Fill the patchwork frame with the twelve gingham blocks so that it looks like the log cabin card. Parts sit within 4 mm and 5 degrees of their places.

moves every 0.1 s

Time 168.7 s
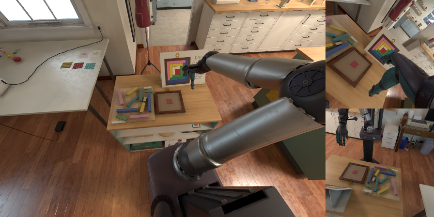C556 R539626385500600500472500596096t515488623i521606624m504606625r487607622l472604602e563535281

R500499499
B501503500
B503513500
B507525500
B510537500
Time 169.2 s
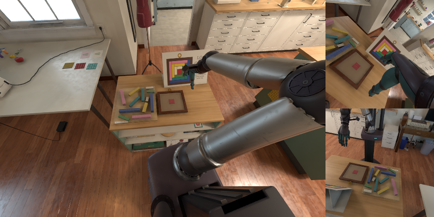C556 R537625384500600500472500596096t515488623i521606624m504606625r487607622l472604602e562534280

R497500500 B513547499
B515554499
B516558499
B517560500
B517560500
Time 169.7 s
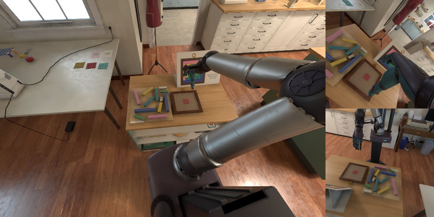C557 R534627384500600500471500596096t515488623i521606624m504606625r487607622l472604602e562537281

B516556500
B514550499
B511542499
B508532500
B505520500
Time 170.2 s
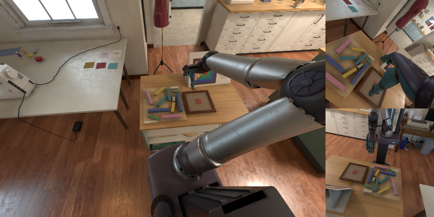C556 R537624384501600500471500596096t515488623i521606624m504606625r487607622l472604602e564534280

hold
hold
hold
hold
hold
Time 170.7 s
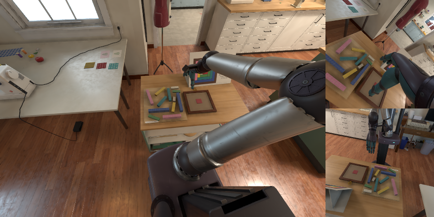C556 R538624384500600500471500596096t515488623i521606624m504606625r487607622l472604602e563534280

hold
hold
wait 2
Ri501500500r500492501l500499501
Ri502500500m501500500r500462496l502480507
Rm502500500r502437471l505448498
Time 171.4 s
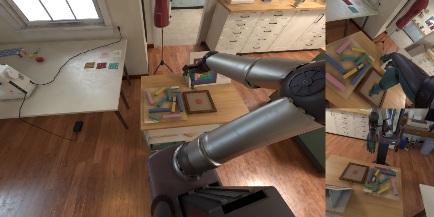C557 R543624383500600500473500596096t515488623i523605624m505606625r487580621l473591608e566534279

Ri502500500m502500500r502448450l507438471
Rr502475452l505460452
Rr501496474l502487464
Rl500500483
Rl500501496
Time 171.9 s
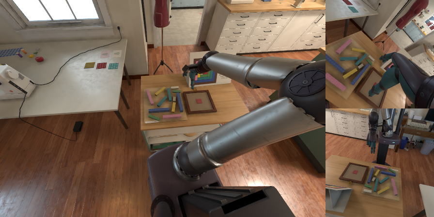C557 R543624383500600500473500596096t515488623i524605624m506606625r490540567l478538562e566534279

R499500501500501500500t500511501i500485501m500488500r500500498l500501497
R496500505500503500500t500512501
R492499513500506500500t500514501i500488500m500488500r500500499
R485499522500510500500t500512500i500489500m500488500
R480498531500515500500t500512500i500495500m500488500e472495530
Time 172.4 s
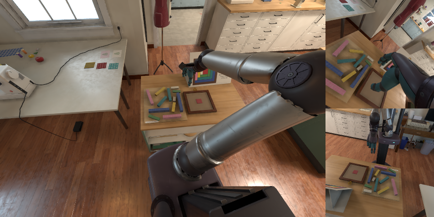C557 R540624388500600499480501598066t515506625i524585626m506588625r490540566l478539560e562533283

R475498538500518500500t500505500i500495500m500494500e467497536
R473497541501520500500t500504500i500497500m500495500e467499538
R474497541501520500500i500499500m500499500
R477497536501517499500t500512499i499495500m500494499r500501498l501500498
R483498527501513499500t500502500i500499500m500498500r500501500l501500500
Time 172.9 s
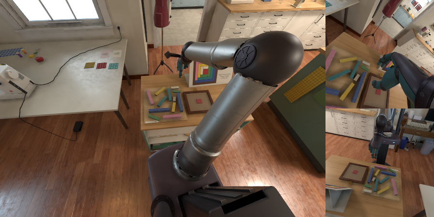C557 R530624404500600499505501600049t515516624i523580626m506580625r490540565l479539559e551533298

R488499517501509499500i500499500r500500501
Rl500500501
R497499503m500501500
hold
hold
hold
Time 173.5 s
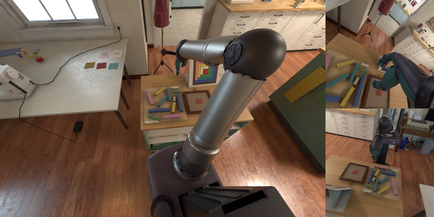C557 R528624407500600500511500599053t515513624i524581626m506581625r490540566l479539560e547534302

hold
hold
R501499498
hold
hold
R501499498
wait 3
R500500499
R500503499e501504500
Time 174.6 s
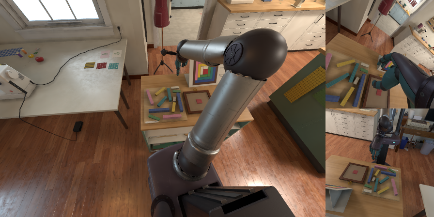C557 R528624407500600500511500599053t515513624i524581626m506581625r490540566l479539560e547534302

R500507499e501509500
R501513499e501515500
R501519499e501520500
R500524499e500524501
R500530499e500527502
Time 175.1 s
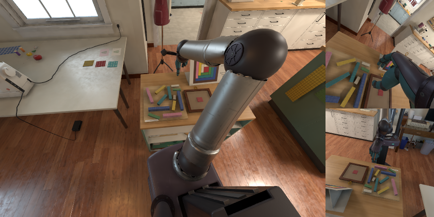C556 R525627407500600500511500599053t515513624i524581626m506581625r490540566l479539560e544536302

R500532499e499528502
R500532499e500529502
R501529499e500529501
R501528499e500529500
R501527499e500529500
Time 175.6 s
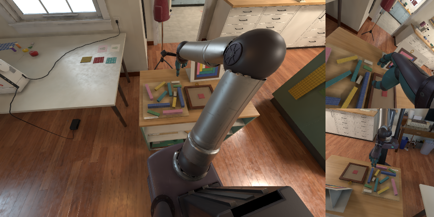C555 R527626411500600500512500599053t515513624i524581626m506581625r490540566l479539560e546534306

R501528499e500529500
R500528499e500529500
R500529499e500529501
R500528499e500528500
R500526499e500528500
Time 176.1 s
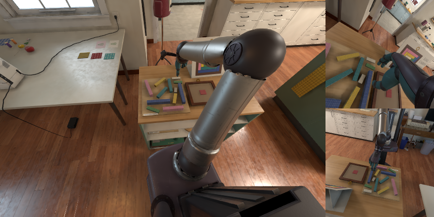C556 R526632406500600500512500599053t515513624i524581626m506581625r490540566l479539560e545539301

R501527499e500528500
R501528499e500528500
R501527499e500528500
R500527499e500528500
R500527499e500528500
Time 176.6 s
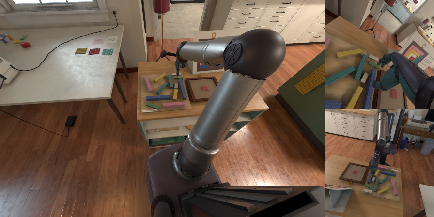C556 R526623408500600500511500599053t515513624i524581626m506581625r490540566l479539560e545531303

R500527500e500528500
R500528500e500528501
R500527499e500528500
R501527499e500528500
R501527499e500528500
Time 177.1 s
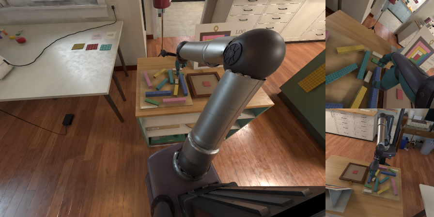C557 R524628405500600500510500600053t515513624i524581626m506581625r490540566l479539560e545536301

R501527499e500528500
R500526499e500528500
R500523499e501527499
R500518499e501525498
R500513500e500518498
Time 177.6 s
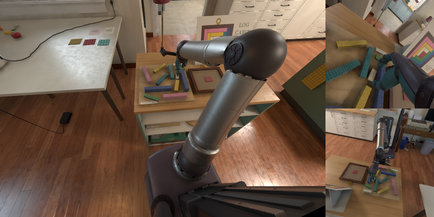C556 R525625409500600500512500599053t515513624i524581626m506581625r490540566l479539560e544534304

hold
hold
hold
hold
R501504499500500501500
R501508499
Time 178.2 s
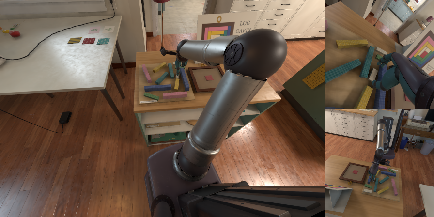C557 R527626407500600500512500599053t515513624i524581626m506581625r490540566l479539560e546536301

R501514499
R500518500
R501516501
R501510502
R501504505
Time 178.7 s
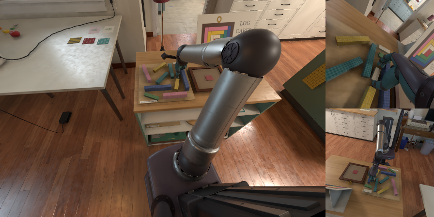C557 R527632407499600500512500599053t515513624i524581626m506581625r490540566l479539560e546537304

R502501508
R502500511
R502500512
R501499512
R501500511
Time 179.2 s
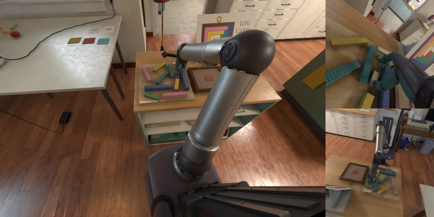C557 R528632412500600500512500599053t515513624i524581626m506581625r490540566l479539560e546539308

hold
R500499501
R500499495
R499499491
R499500488
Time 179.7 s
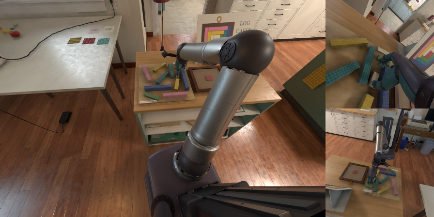C557 R528632412500600500512500599053t515513624i524581626m506581625r490540566l479539560e546539308

R499500486
R499499486
R499499486
R499499487
R499500487
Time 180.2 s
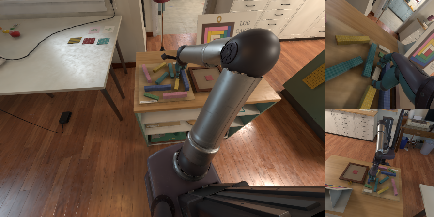C557 R527632407500600500512500599053t515513624i524581626m506581625r490540566l479539560e545537304

R499500491
hold
R500499501
R501500505
R501503506
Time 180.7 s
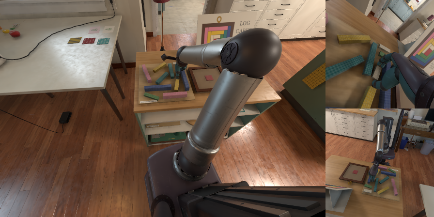C557 R527632406500600500512500599053t515513624i524581626m506581625r490540566l479539560e545537303

R501507504
R500508502
R500508500t500505500i500495500m500495500
R500506499
Rt500505500i500495500m500495500
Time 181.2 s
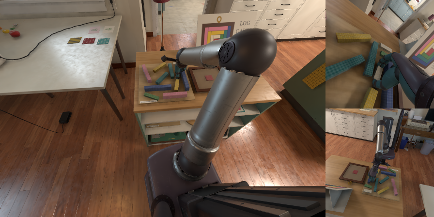C557 R527635407500600500512500599046t515516625i524577626m506577625r490540566l479539560e545538305

Rt500500499i500499500m500498500
R500500500t500505499i500498499m500498499r500500499l500500499
Rt501510499i500495499m500496499r500500497l501500497
Rt501514498i499494499m500495498
Rm500495499r500500497l501501497
Rt501513498i499493499m500494499r500500497l501500497
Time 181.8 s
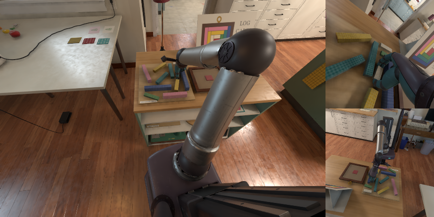C557 R527636407500600500512500599043t515518624i523576625m506576625r490540563l479539557e544538306

Rr500500497l500500498
Rr500500497l500500498
R500497499r500500497l500500498
R500492499
R500481499500501500500r500501498l500501498e504498492
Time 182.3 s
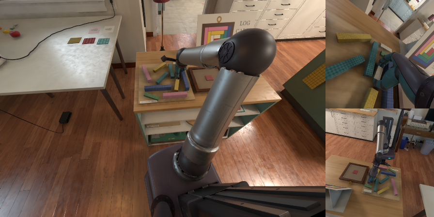C557 R527635407500600500512500599043t515518624i523576625m506576625r490540559l479539553e544538305

R501470499
R505465499500504500500
R510468500500507500500t500513498r499501499l500501499
R516477500500512500500
R523487501500517500500
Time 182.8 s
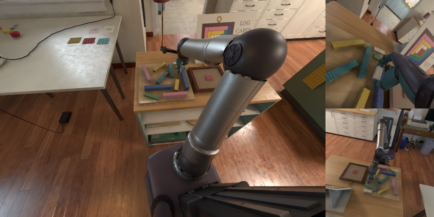C557 R530623407500600500519500598043t515518624i523576625m506576625r490541557l478541551e545535300

R529493502500521500500r500501499
R532497502500523500500
R534499502500525500500
R534500502500525500500
R534500502500525500500
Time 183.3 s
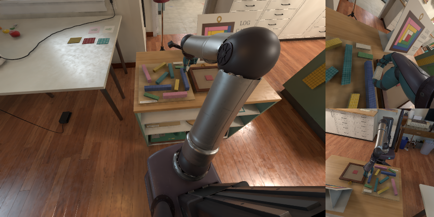C557 R542622408499600500549501587043t515518624i523576625m506576625r490542556l478541551e541535302

R535499502500525499500
R534499502500526499500
R535499502500526499500e501506515
R534500502500526500500
R535499502500525500500
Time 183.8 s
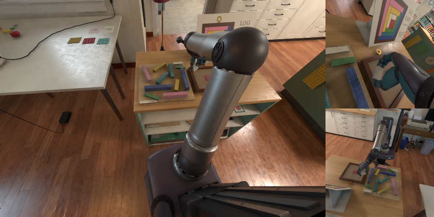C557 R556622409499600500576501565043t515518624i523576625m506576625r490542556l478541551e541537306

R534500502500525500500
R534499502500525499500
R534500502500525499500
R534500502500526500500
R532504502500525500500
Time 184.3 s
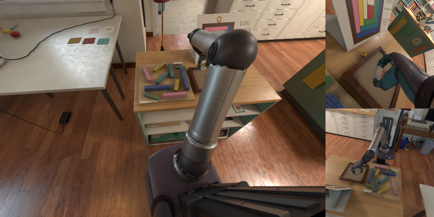C557 R569622410499600500594500534043t515518624i523576625m506576625r490542556l478541551e542541314

R530511502500523500500
R524516502500518500500
R518519501500513500500
R511515500500508499500
R506509499t502513498m500493498r500501499l500501500
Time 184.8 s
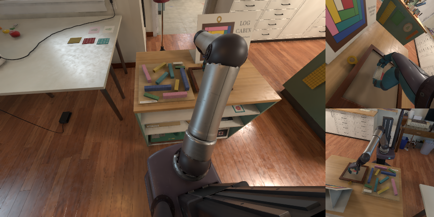C557 R579628411499600500599501510043t515518624i523576625m506576625r490542556l478541551e543547322

hold
R501501499500501500500
hold
hold
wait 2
R500503499
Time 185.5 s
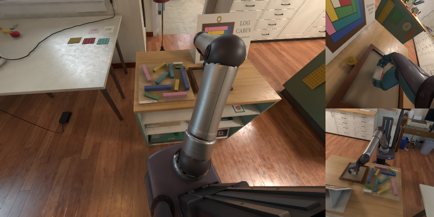C557 R579629411500600500600500508043t516518624i523576625m506576625r490543556l478542551e543548322

R500507499500499500500e504503501
R500510499
R501511499
R500509499500499500500
R500506497
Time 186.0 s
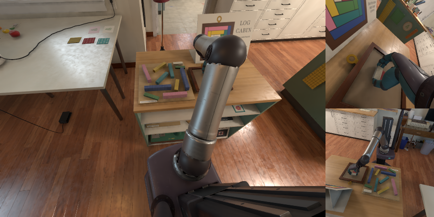C557 R579633411500600500600500509043t516518624i523576625m506576625r490543556l478542551e544548323

hold
R501501496t500510499i500495500m500495499
Rt500503500i500498500m500498500
Rt500499500i500501500m500501500
R500499498t500497500i500503500m500503500
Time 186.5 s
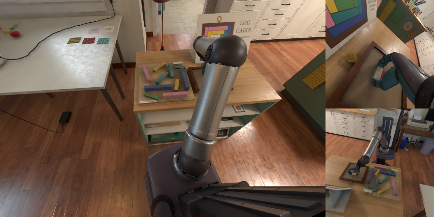C557 R580634410500600500600500510045t516516624i524576625m506576625r490543556l478542551e544548323

Rt500497500i500504500m500504500
hold
Rt500498500r500499502l500499501
Rm500501500r500498506l501498505
Rr500499504l500499503
